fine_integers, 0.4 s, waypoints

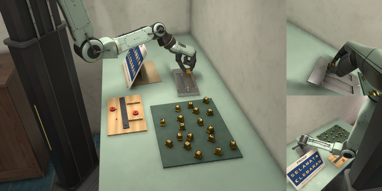R 376 437 48, 9 5 -99, 89 43 11, 5, tips 19 40 148, 21 74 149, 8 54 76, -13 51 67. Base. Camera 847 -740 757, -45 70 -56, 87 49 -8
37556,43701,4805,16389,26193,1461,461,1913,4010,14795,2109,7358,14924,834,5402,7554,-1344,5132,6694,0,0,0

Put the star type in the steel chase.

37464,43771,4157,16474,26574,438,0,1959,4770,14589,2200,6638,14720,829,5405,7545,-1339,5050,6747,0,0,-1
